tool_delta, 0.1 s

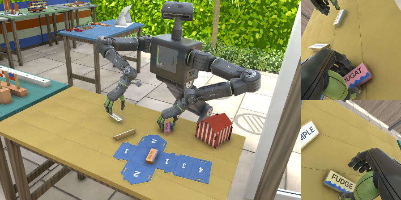R -154 713 1243, 1 100 0, -77 0 -64, 59, tips 15 10 124, 21 84 125, 4 84 125, -12 85 122, -27 87 109. L 130 760 1176, 0 100 0, 99 0 -12, 34, tips 16 -23 124, 21 -71 125, 4 -72 125, -12 -70 122, -27 -71 110. Base. Camera 1578, 2 46 89, 100 -5 0

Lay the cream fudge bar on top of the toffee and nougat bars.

R500500500500500500501t500500500i500500500m500501500r500500500l500500500 L500500500500500500483t500487498i500508499m500504500r500501500l500503500
